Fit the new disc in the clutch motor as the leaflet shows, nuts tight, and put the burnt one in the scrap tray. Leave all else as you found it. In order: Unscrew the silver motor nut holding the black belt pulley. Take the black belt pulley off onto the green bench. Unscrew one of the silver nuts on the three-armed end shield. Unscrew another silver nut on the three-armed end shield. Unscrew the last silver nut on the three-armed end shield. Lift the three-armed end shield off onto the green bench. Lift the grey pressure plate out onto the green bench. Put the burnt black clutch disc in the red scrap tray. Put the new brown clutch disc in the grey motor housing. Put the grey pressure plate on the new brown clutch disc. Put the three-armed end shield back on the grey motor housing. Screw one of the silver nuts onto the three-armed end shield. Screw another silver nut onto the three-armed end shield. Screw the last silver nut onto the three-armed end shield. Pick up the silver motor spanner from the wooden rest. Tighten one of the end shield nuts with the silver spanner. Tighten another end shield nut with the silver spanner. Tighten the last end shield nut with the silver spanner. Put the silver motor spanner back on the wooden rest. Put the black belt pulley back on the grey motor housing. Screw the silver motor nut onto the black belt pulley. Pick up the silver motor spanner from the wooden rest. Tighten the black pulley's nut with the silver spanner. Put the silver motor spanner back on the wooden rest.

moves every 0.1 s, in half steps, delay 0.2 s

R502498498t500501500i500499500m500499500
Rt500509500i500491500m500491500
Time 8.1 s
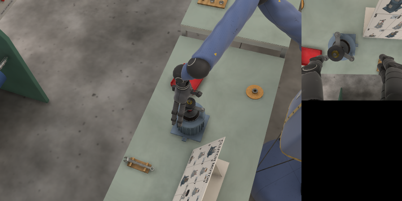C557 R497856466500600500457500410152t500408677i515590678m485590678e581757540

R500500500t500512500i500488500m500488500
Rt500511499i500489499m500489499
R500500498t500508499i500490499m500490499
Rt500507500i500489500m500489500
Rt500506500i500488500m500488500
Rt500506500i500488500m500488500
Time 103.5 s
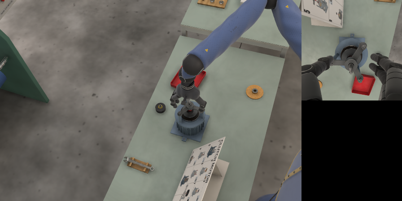C557 R503870475500600499408500540105t500436676i515564678m485564678e593753529

R511504518
R503502519t500503501
R493500515t500505501
R486498512t500507501
R489498514t500509502
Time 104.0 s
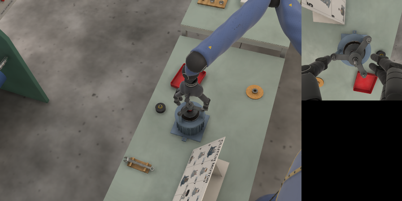C557 R507870479501600499408501540113t500429676i515564678m485564678e597753531

R499498516t500511502e509500506
R520496504t500511501e521496510
R532492481t500505500
R511492449t500498499
R480496429
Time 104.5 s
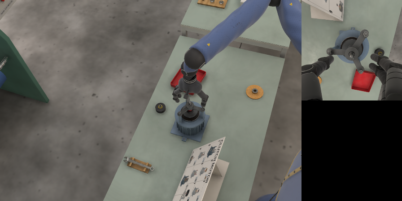C557 R507870483500600499408501539105t500437677i515564678m485564678e598753532

R460502452t500497500e450502473
R459506493
R483502517t500499500
R506498521
R518496511
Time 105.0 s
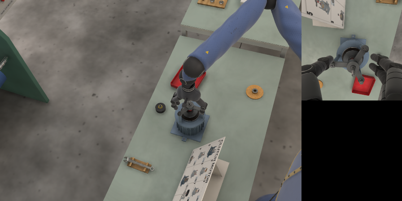C557 R502870473500600500408500539107t500434677i515564678m485564678e591752527

R523496506
R523498508
R520500516t500497500
R513502521t500499500
R503502519t500503501
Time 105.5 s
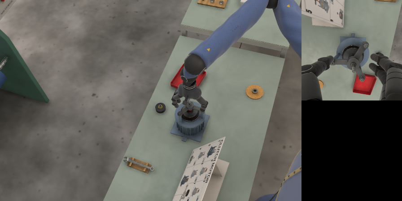C557 R505870475500600499409500541108t500434676i515564678m485564678e594753530

R492500513t500505501
R486498510t500507501
R489498514t500510501e502498500
R499498516t500512501
R518494503t500512501
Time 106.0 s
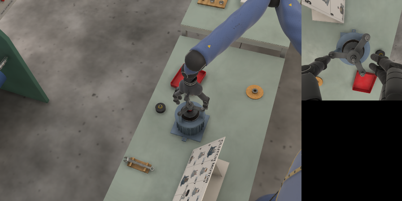C557 R506870481501600499408501539115t500426676i515564678m485564678e596754531

R535492484
R529492464t500499500
R512494453t500496500
R500496465
Rt500497500
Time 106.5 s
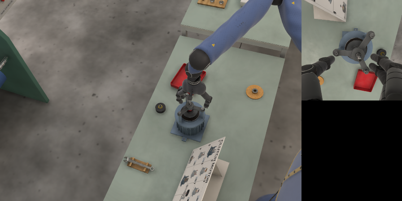C557 R510869480500600500408500539103t500439677i515564678m485564678e600753533

hold
hold
R485498483e482498489
R467498470
R456502482
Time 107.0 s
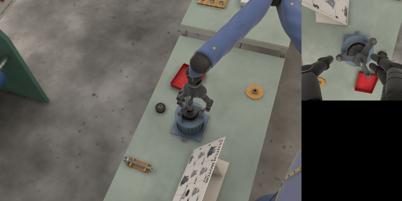C557 R510869476500600500408500539107t500434677i515564678m485564678e598753532

R460504505
R485502518
R507498519
R519496509
R523498506
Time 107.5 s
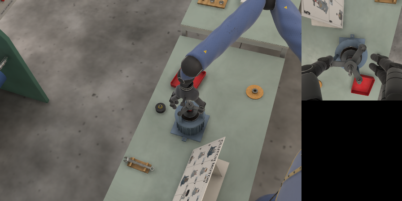C557 R502870475501600500408501539107t500434677i515564678m485564678e591753528

R523498510
R520500516e515496507
R513502521t500500499
R503500519t500504500
R492498513t500506500
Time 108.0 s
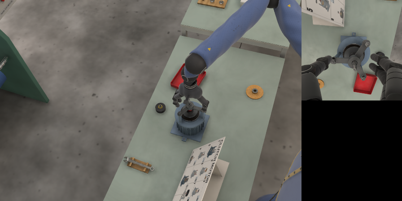C557 R506870477500600499409500541112t500430676i515564678m485564678e596753530

R486498510t500507501
R490498512t500509501
R499498516t500511502
R520496504t500510501
R535492484t500503501
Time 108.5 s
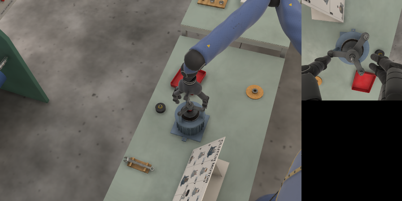C557 R505870482501600499408501538112t500429676i515564678m485564678e597753531

R529490464t500498500e506494499
R512494453t500496500e488494490
R500496465
R499498486
hold
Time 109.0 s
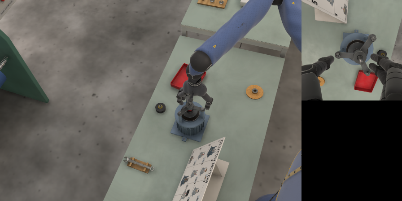C557 R511869477500600500408500539105t500436677i515564678m485564678e599752532

hold
R502492498t500505500i500496500m500496500
R501484496t500513500i500488500m500488500
R499478496500494500500t500512500i500488500
R496476497500488500500i500488500m500488500
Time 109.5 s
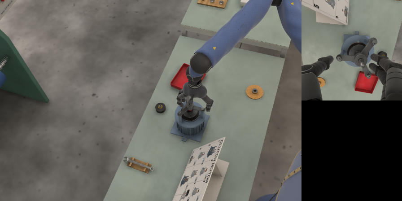C557 R511869476500600500408500539106t500435677i515564678m485564678e598752531

R496478501500480500500t500503500i500488495m500488495
R496480501500470500500t500503500i500488491m500488491
R494486501500460500500t500505500i500487485m500488485e497486491
R492492501500452500500t500510491i500488486m500488486e494486489
R489496502502450500500t500512487i500496493m500496493e494492491
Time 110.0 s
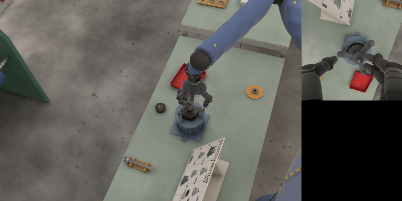C557 R510864476500600500403500524073t500448677i515543674m485543674e600749530

R491498505500450500500t500512483i500497496m500496496e495496493
R491498505500450500500t500510489i500502500m500502500
R491498503500450500500t500505501i500499499m500499499
R492498501500452500500t500496505i500498500m500498500
R492498501500454500500t500499498m500497499e495492493
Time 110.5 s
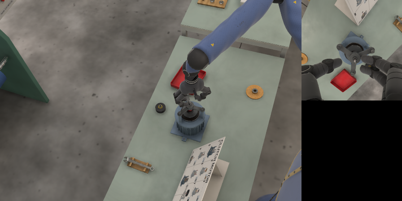C557 R507863478500600500403500478046t500465660i515533660m485533661e599745528

R494498501502462500500t500501495
R494500499502472500500t500504495
R496504499500484500500t500499500i500499499
R498506500500492500500t500502500i500496499m500496499
R500506498i500499500m500499500
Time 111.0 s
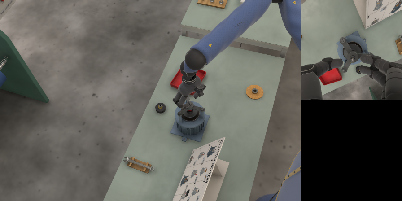C557 R505863479500600500418500442043t500466659i515531660m485531660e597743525

R501506496
R503504496i500502500
R503502496m500501500
R500502498i500501500
hold
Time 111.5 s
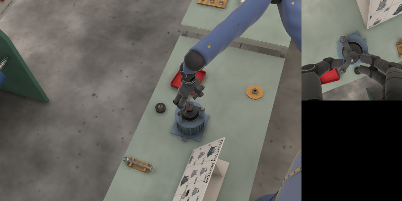C557 R505866479500600500420500440040t500468659i515530660m485530660e596744526

hold
hold
R501504496
R501512494
R501522494
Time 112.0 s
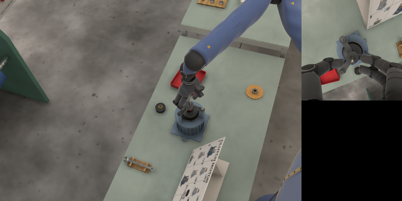C557 R504866479500600500420500440040t500468659i515531660m485530660e596744526

R501526496
R500520498e497512506
R501510496e499506504
Re501504504
hold
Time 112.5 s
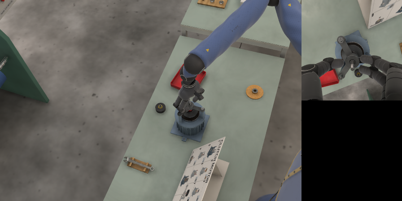C557 R505872479501600500420501440040t500468659i515531660m485530660e594747527

R500496498
hold
Rt500505500i500496500m500496500
Ri500495500m500495500
Rt500505500i500495500
Rt500503500i500495500m500495500
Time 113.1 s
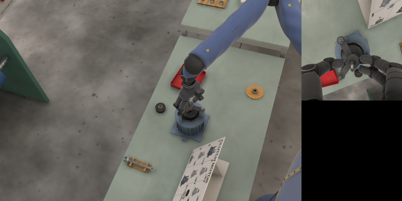C557 R505873479500600500420500440036t500470659i515529660m485529660e594748527

Rt500502500i500495500m500495500
Rt500497500i500495500m500501500
Rt500504497i500495498m500495498
Rt500511494i500491495m500490495
Rt500516492i500488493m500487494
Rt500513494i500490495m500490496
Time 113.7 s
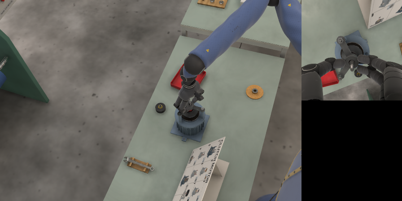C557 R505872479500600500420500440029t500472658i515524660m485525660e594747527

Rt500515493i500487494m500487495
Rt500517492i500485493m500485494
Rt500518491i500484492m500484493
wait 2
R500494498
R500490498
R500486498
R503484496
R503484496
R500486498
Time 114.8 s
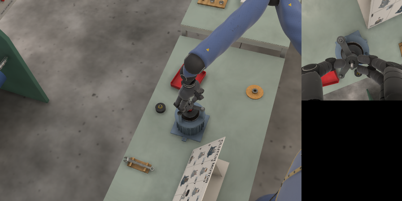C557 R505871479500600500420500440029t500473659i515524661m485525660e594747526

R500490498
hold
hold
R500492498
R500484498
R501474496
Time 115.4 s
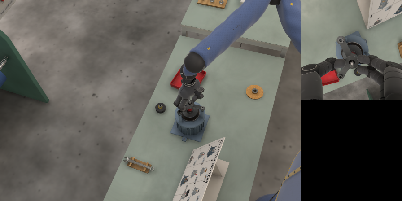C557 R505869479500600500420500440029t500473659i515524661m485525660e595746526

R503466496e511484496
R501460496e511480494
R501458496e511482496
R506462499500500500500e514486499
R516466501e522486504
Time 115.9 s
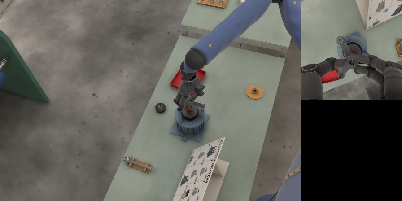C557 R505862479500600500420500440029t500473659i515524661m485524660e597742525

R538474503e536490513
R560482505e551496523
R578490508e565502532
R585494511e573504533
R587500511t500519489i500485493e574508531
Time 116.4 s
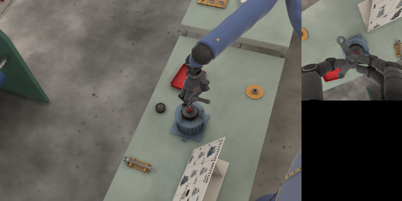C557 R513855480500600500420500440029t500473660i515524661m485524660e606738527

R584502509e572510531
R574508507e560514527
R562516505e550518525
R552524505e539522523
R546528504e533524522
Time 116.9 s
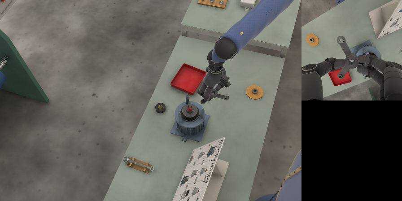C557 R535856483499600500420499440029t500473660i515524661m485524660e626739535

R538532503e525526521
R530532501e517526517
R520532500e507526516
R514534499e502524513
R511536498e500524512
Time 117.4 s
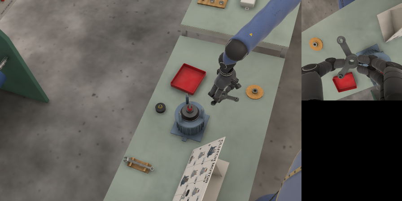C557 R547865485500600500420500440029t500473659i515524661m485524660e633745540

R511536498e500528514
R511534498e500526514
R510534500e500524512
R511534498e500526512
R511536498e500528512
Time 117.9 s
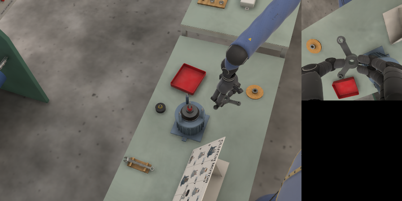C557 R550875486500600500420500440029t500473659i515524661m485524660e632751543

R509534497e500526512
R508534499e500526512
R510534500e500528512
R511534498e502528513
R511536498e498528510
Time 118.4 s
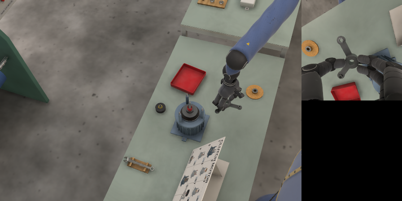C557 R552886486500600500420500440029t500473659i515524661m485524660e630757545

R511536498e500526510
R509534497e502528513
R510534500e500528510
R510534500e502530513
R511534498e507548518
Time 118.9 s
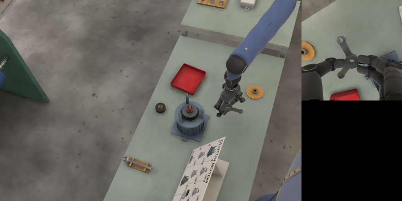C557 R555897486500600500420500440029t500473659i515524661m485524660e629763548

R509534497e510562522
R510536500
R508536499
R509536497
R505536497
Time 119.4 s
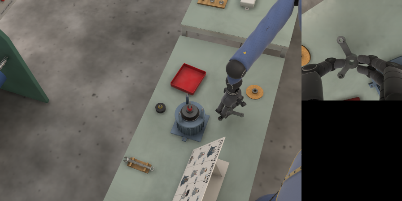C557 R557907487500600500420500440029t500473660i515524661m485524660e629774551

R503534496
R502530498
R502522498
R501512496
R501504496e507522505
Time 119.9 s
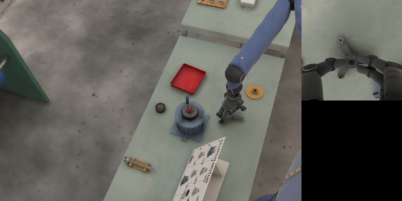C557 R558917487500600500420500440029t500473659i515524661m485524660e626782553

hold
hold
R500502498t500514492i500489495m500488495
Rt500505498i500496499m500496499
Rt500499500i500501500m500501500
Rt500498500i500502500m500502500
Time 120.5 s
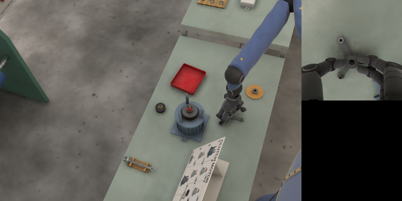C557 R558919487500600500420500440029t500473659i515524661m485525660e626785553

Rt500496500i500504500m500504500
R501500496t500495500i500505500m500505500
Rt500495500i500506500m500505500
Rt500498500i500504499m500503500
Ri500502499
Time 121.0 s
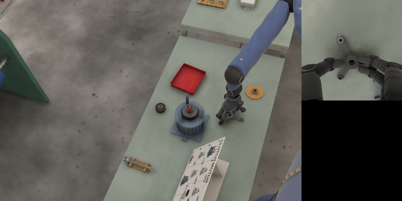C557 R558920487500600500420500440036t500469659i515527661m485528661e626785553

Rt500501500
hold
hold
R500482498
R496462497
R489432496500504500500
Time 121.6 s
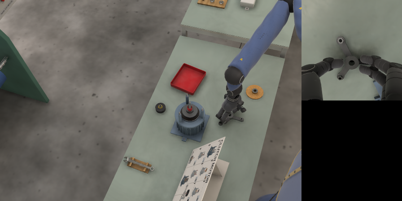C557 R558919487500600500420500440040t500468659i515531660m485531661e626785553

R479410494500508500500e512448490
R467394492500512500500e505436485
R457388490500514500500e498432479
R455388492500514498500e494436479
R455388492500516498500e494440477
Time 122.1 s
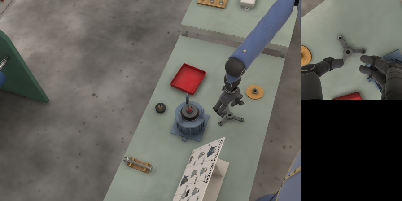C557 R553898486499600500416499445040t500468659i515531660m485531661e629774551

R453390492500518498500e492442476
R447392489500518500500e487438471
R435400486500520500500e474418455
R425414487500526498500e458422450
R409438484500532498500e439454457
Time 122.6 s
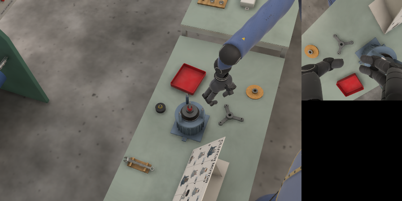C557 R539868484499600500409499459040t500468659i515531660m485531661e626755544

R398460482500534500500e423482464
R396480481500536500500e417492463
R404492483500534502500e423476452
R427498485502526502500e444478460
R455496490502516502500e465494478
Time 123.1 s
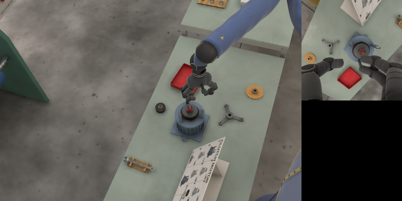C557 R513856480501600499401501489040t500468659i515531660m485531661e608742531

R481498495
hold
hold
hold
R501510496
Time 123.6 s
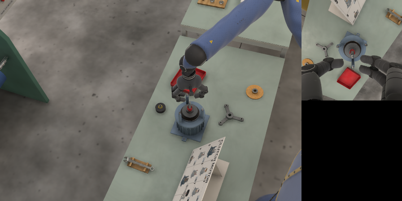C557 R505856479501600500400501499040t500468659i515531660m485531661e599739524

R501528496
R501552496
R501568496e479540515
R501578496e477544514
R501576494e477546514
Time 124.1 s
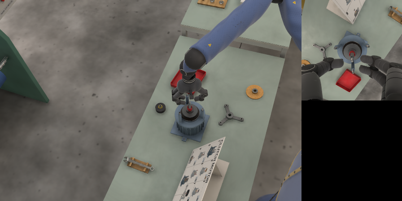C557 R505865479501600500400501499040t500468659i515531660m485531661e597743525

R501564494e481542513
R501546496e488532510
R502526498
R500512498
hold
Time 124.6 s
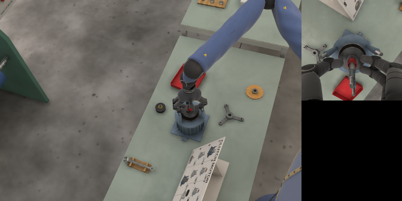C557 R505882478501600500400501499040t500468659i515531660m485531661e591753528

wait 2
Rt500505500i500495500m500494500
hold
Ri500495500
Rt500503500i500495500m500494499
Ri500495500m500494500
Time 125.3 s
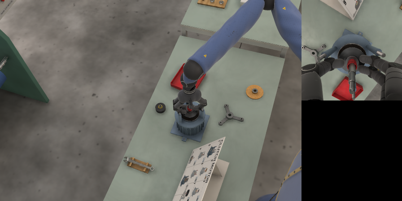C557 R504883478500600500400500499034t500471659i515528660m485527661e591754528

Rt500503500i500495500m500498500
Rt500498500i500495500m500500499
R503500496t500502498i500497499m500496498
Rt500509495i500492496m500491496
Rt500514493i500489494m500487494
